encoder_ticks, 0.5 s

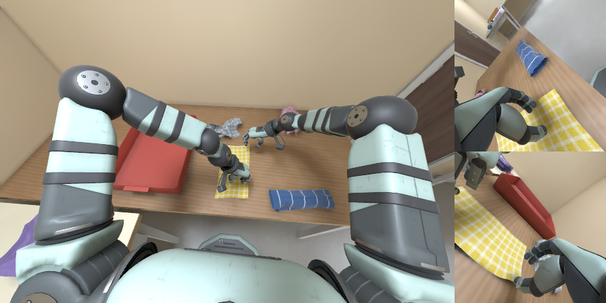R joints 114 8 8 78 -35 -25 -63, 562 -68 81, 2 11 -99, 22 97 11, 34, tips 12 16 104, 20 62 105, 5 63 105, -8 34 56. L joints 120 12 51 120 27 3 -62, 376 -10 81, -3 20 -98, -27 94 20, 34, tips 12 -16 104, 20 -63 105, 6 -62 105, -8 -34 55. Torso joints 717. Base. Head 5 55. Camera 127 6 639, 57 5 -82, 9 -100 0
3348,2141,2144,2930,1644,1761,1330,34,12,16,104,20,62,105,5,63,105,-8,34,56,3413,2186,2623,3412,2351,2080,1344,34,12,-16,104,20,-63,105,6,-62,105,-8,-34,55,717,0,0,2048,2105,2674

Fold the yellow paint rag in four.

3453,2113,2145,3120,1779,1935,1424,34,13,16,104,20,62,105,5,62,105,-8,33,56,3397,2352,2582,3502,2312,2239,1384,34,12,-16,104,20,-62,105,6,-62,105,-8,-33,55,716,0,0,2048,2105,2674
